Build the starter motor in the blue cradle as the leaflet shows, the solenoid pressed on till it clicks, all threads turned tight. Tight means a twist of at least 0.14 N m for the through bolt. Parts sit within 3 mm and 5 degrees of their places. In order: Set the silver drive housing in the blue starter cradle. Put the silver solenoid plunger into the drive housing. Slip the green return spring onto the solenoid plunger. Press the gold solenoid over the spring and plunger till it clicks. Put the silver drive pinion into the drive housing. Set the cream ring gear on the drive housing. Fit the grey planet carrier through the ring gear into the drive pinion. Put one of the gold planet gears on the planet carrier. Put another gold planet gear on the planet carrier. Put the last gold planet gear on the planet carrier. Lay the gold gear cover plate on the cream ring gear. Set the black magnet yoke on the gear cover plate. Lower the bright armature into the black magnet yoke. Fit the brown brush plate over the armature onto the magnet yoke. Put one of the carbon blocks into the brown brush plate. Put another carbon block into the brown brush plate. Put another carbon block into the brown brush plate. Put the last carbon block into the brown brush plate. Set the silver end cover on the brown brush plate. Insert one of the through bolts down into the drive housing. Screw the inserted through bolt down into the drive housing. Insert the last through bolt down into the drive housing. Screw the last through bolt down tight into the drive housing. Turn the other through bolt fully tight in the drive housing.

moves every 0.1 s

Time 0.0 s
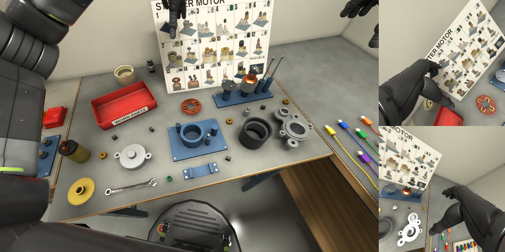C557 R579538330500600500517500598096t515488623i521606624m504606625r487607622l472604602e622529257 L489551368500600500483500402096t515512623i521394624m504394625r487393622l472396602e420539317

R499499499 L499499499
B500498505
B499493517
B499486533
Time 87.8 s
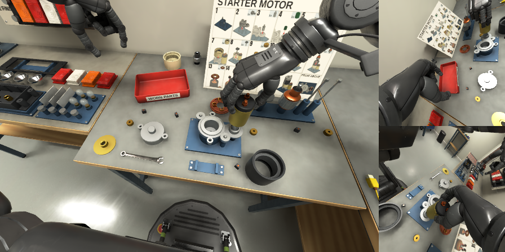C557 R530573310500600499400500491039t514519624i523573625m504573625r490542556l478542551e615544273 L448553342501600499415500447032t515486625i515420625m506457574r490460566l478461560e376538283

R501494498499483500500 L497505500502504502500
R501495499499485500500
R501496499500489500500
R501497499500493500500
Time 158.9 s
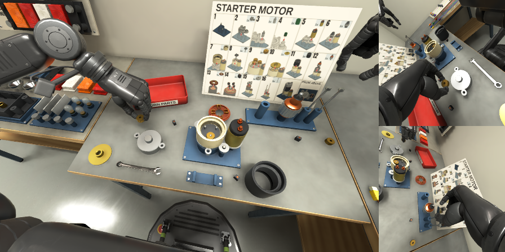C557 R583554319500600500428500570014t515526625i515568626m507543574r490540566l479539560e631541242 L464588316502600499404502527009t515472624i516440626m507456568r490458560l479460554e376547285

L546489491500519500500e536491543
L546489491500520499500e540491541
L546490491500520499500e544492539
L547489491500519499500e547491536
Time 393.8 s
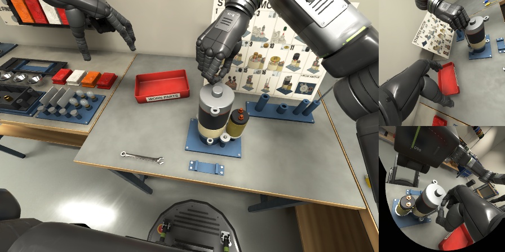C557 R514566325492599491435488425002t517533606i519556607m507543574r490540566l479539559e579549298 L448554342501600500409501458094t515508624i524399625m506398625r490459566l479461559e378546288

R502499500500544500500t501506498i501496498r500500497l500500497e546504482
R503499499501556500500t500504499i500497499m500500497r500500497
R503499499501558500500t501504499m500500497r500500497l500500498
R502499498500556501500i501496498r500501498l500501498e544490470
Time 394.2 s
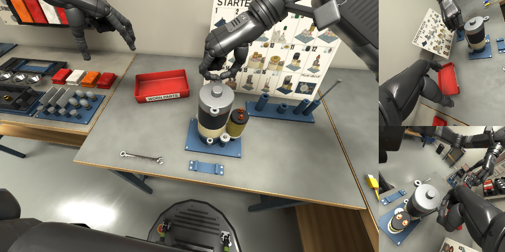C557 R514566325489599499401489494001t516535606i518557608m507544570r490540562l479539556e598550289 L448554341501600500409501458094t515508624i524399625m506398625r490459566l479461559e378546288

R502499498500554501500t502505498i501494497m500500497r500501498
R501499498500551501500
R501499498500549501500
R501499497501547500500t502506498i501494497m500501499r499501498l500501499
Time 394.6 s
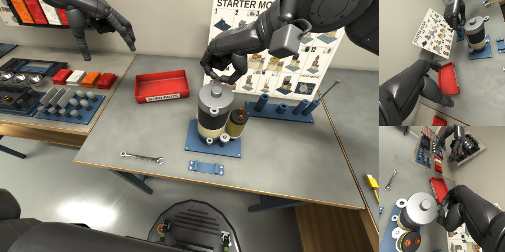C557 R514566326490599506417489554000t516535606i518556608m507544567r491541561l479540555e608541280 L448554342501600500409501458094t515508624i524399625m506398625r490459566l479461559e378546288

R501499497501548500500e492475501
R500499498501547500500e481489514
R500499498501533501500t503506497i502493496m500500499l500500499
R500499498501516500500t503505498i501494497
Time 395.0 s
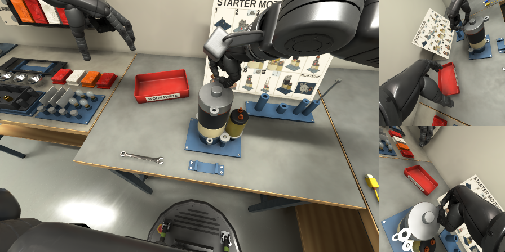C557 R515565326495599511463488592001t516535606i519556608m507544566r490542559l478541554e604535282 L448554342501600500409501458094t515508624i524399625m506398625r490459566l479461559e378546288

Rt504503499i501496498
Rt503503498m500500501r500500501l501499501
R500499498500500500500
Rm500500502r500500502
Rr500500501
R499499498500499500500t501501499i500499499m500499500
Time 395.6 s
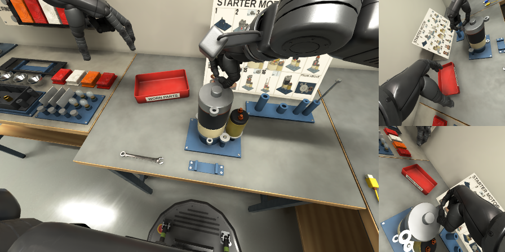C557 R515565326495599511465488593001t516535607i519556608m507544568r490542560l479540554e603535282 L448554342501600500409501458094t515508624i524399625m506398625r490459566l479461559e378546288

R499499498500497500500t500499500i500501500m500500499r500500499
R499499498500482500500
R499499499500464499500t501498500i500502500
R500499499500454500500t501497500i500503500
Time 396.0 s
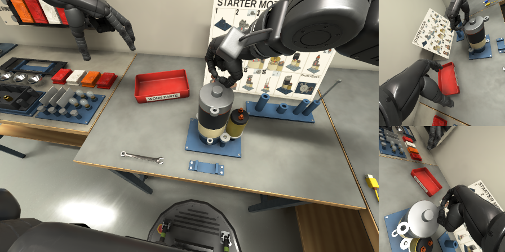C557 R515565325494599509443489581002t516534607i519557608m507544567r490541560l479540554e606539281 L448554342501600500409501458094t515508624i524399625m506398625r490459566l479461559e378546288

R501499500501453501500t500495500i499504500
R501499500501452501500t500495500
R501499500501450500500t499495500i500502500
R501499500500448500500t498496500
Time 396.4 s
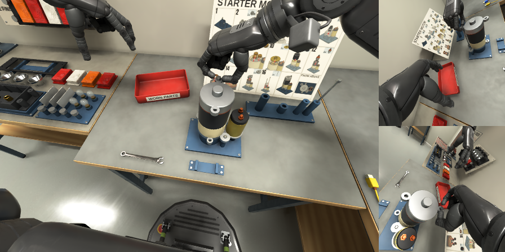C557 R514565326489599503405489528009t517529606i518561608m507544567r490541560l479540554e605548283 L448554342501600500409501458094t515508624i524399625m506398625r490459566l479461559e378546288

R500499499500446500500t500501500i500502500m500500502r500500502l500500501
R499499498500445501500t501503500m500499505r500499503l500499502
R499499498500444501500m500500505r500498503l500499504e450498527
R499499498500451500500m499500505r500499503
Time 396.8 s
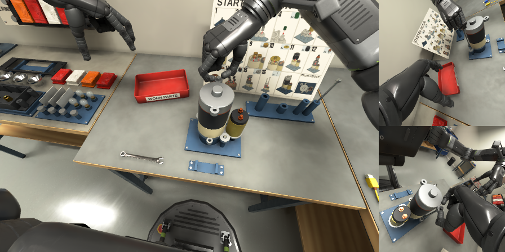C557 R514565325489599494413487453008t517530606i518563608m507543571r490540562l478539556e588552294 L448554342501600500409501458094t515508624i524399625m506398625r490459566l479461559e378546288

R500499498501471499500
Rr500500502l501500502
Rm500500501r500500502
R502499498500500500500
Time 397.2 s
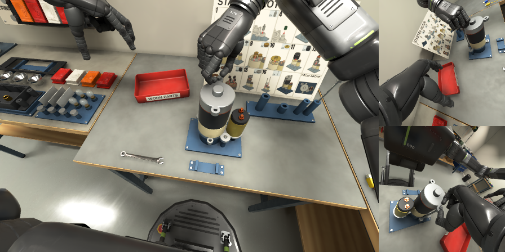C557 R514565324491599492427488432008t517531606i518563608m506544574r490540565l479539559e581550297 L448554341501600500409501458094t515508624i524399625m506398625r490459566l479461559e378546288

hold
Rt500501500i499498500
R500499499500496500500t500505500i500495500e496494501
R500500499500491500500i500495500e490492503
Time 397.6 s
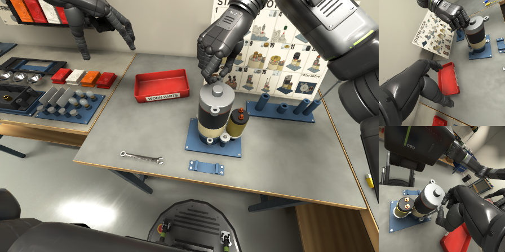C557 R514565324491599491429487431006t517532606i518562608m506544574r490540566l479539560e581550297 L448554341501600500409501458094t515508624i524399625m506398625r490459566l479461559e378546288

R500499499500489500500i501494500
R500500498500492500500t500498499i501494499
R499500498501497500500i501494499
R500500498501502500500t500500499i500499499
